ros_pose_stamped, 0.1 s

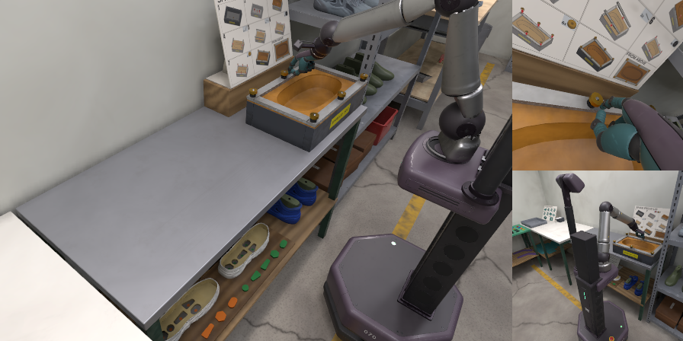R 603 -19 951, 0 0 -100, 86 -51 0, 0, tips 33 78 95, 24 117 118, 5 40 64, -10 38 58, -22 38 54. Base. Camera 56 1066 1509, 42 -64 -64, -80 -59 7
pose: {position: {x: 0.6028, y: -0.0192, z: 0.9513}, orientation: {x: 0.868, y: 0.497, z: 0.001, w: 0.002}}
gripper: {position: 0.0000}
thumb: {thumb_x: 0.0330, thumb_y: 0.0781, thumb_z: 0.0948}
index: {index_x: 0.0244, index_y: 0.1169, index_z: 0.1180}
middle: {middle_x: 0.0054, middle_y: 0.0401, middle_z: 0.0642}
ring: {ring_x: -0.0096, ring_y: 0.0378, ring_z: 0.0584}
little: {little_x: -0.0222, little_y: 0.0378, little_z: 0.0543}
base: {forward: 0.0000, left: 0.0000, turn_left: 0.000}

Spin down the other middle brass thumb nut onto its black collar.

pose: {position: {x: 0.6077, y: -0.0012, z: 0.9508}, orientation: {x: 0.866, y: 0.500, z: -0.001, w: 0.001}}
thumb: {thumb_x: 0.0331, thumb_y: 0.0782, thumb_z: 0.0948}
index: {index_x: 0.0264, index_y: 0.1079, index_z: 0.1220}
middle: {middle_x: 0.0054, middle_y: 0.0397, middle_z: 0.0644}
ring: {ring_x: -0.0097, ring_y: 0.0378, ring_z: 0.0591}
little: {little_x: -0.0220, little_y: 0.0378, little_z: 0.0543}
base: {forward: 0.0001, left: 0.0000, turn_left: 0.000}
